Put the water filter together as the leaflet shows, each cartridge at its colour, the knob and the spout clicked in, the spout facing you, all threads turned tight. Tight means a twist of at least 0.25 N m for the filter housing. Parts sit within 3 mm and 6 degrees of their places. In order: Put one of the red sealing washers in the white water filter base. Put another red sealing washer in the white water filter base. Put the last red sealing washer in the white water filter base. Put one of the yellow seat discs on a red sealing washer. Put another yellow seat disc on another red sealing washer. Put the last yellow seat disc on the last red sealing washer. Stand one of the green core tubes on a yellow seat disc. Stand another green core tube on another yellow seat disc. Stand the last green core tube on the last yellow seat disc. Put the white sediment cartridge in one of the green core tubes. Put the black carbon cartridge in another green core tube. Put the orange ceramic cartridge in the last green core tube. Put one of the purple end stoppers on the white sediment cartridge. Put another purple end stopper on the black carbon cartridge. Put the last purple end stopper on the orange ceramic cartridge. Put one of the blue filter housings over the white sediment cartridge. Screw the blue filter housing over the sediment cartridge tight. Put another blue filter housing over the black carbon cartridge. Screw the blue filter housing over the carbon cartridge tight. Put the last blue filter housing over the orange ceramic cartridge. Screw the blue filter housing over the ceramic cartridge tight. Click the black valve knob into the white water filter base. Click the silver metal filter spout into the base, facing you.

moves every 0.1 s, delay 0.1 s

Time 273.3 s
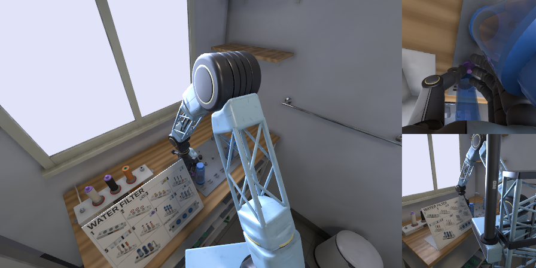C541 R484694390517599500555490583011t500483675i530510677m500517678r470512677e510535331

R500477500
R500476500
R500481500t500501499m500497499
R500489500
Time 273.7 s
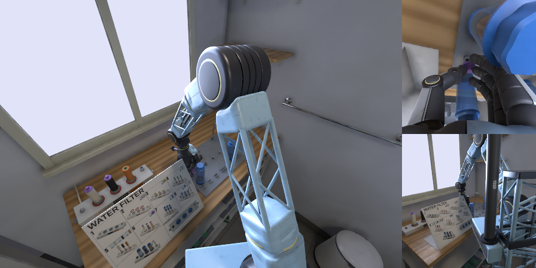C540 R484686390517599501555490583011t500483675i530509677m500517678r470511677e513531327

hold
Rt500501500
hold
R499501500
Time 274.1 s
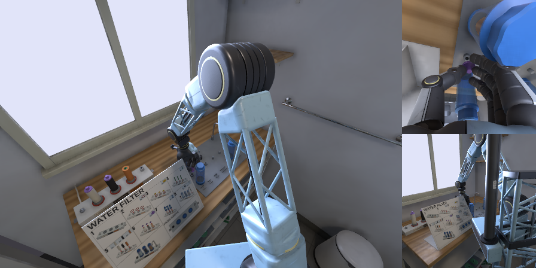C541 R484684390517599500555490583011t500482675i530509677m500517678r470511677e514530325

R498505500499500497500
R496511501497500493500
R495516501496500491500
R496517501497500492500
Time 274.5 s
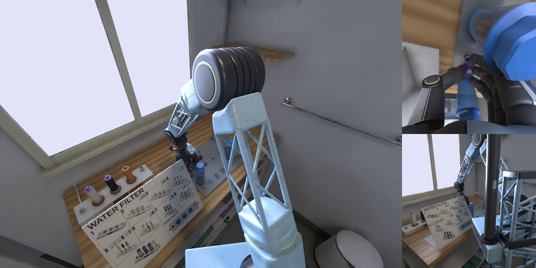C541 R483687390523597498554489583011t500482675i530509677m500517678r470511677e511532327

R499514500499500495500
R499511500
R500508500
R501506500
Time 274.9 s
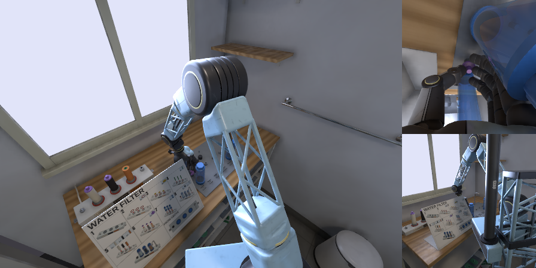C541 R482692390529596496554488583011t500482675i530509677m500517678r470511677e504537332

hold
hold
hold
hold
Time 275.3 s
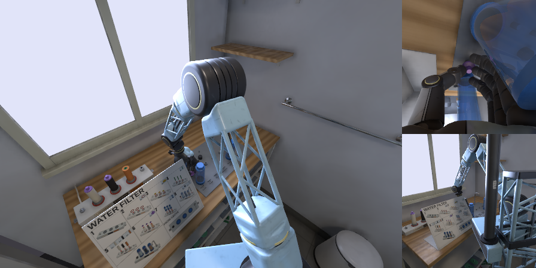C541 R483693390528596496554488584011t500482675i530509677m500517678r470511677e504538332

Rt500501500m500499500
Rt500500501m500499500
Rt500499500i500501500m500501500r500501500
hold
